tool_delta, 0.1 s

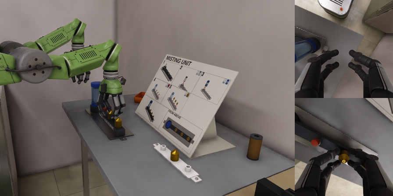R -136 362 920, 0 100 0, 86 0 -51, 17, tips 19 -16 147, 18 17 146, -18 17 147, -18 -17 147. L -332 288 1185, 0 100 0, -76 0 65, 25, tips 19 20 146, 18 -21 147, -18 -20 147, -18 20 146. Base. Camera 418, 1 30 95, 100 -4 0

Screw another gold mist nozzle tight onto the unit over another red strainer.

R500500500500500442500t500500500i500500500m500499500r500500500 L500500500500500500501t500500500i500501500m500500500r500499500 B500500500
